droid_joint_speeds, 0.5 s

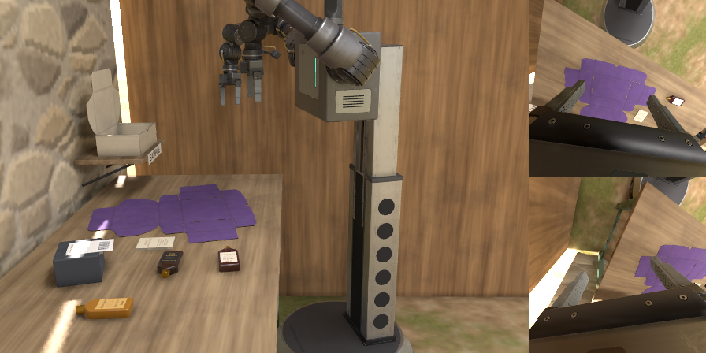R joints 13 110 -18 123 -67 20 100, 324 -520 302, 7 17 -98, -38 91 13, 110. L joints 128 -4 -92 121 -64 30 -139, 315 -32 388, 0 0 -100, 0 100 0, 110. Torso joints 819. Base. Camera 654 1681 617, -20 -94 -28, -98 22 -2

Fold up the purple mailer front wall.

[0.55, -0.76, -0.78, 0.08, 0.09, -0.47, -1.29, 0.00, 0.00, 0.00, 0.00, 0.01, 0.00, -0.01, 0.00, 0.00, 0.002, 0.000, 0.000, 0.000]
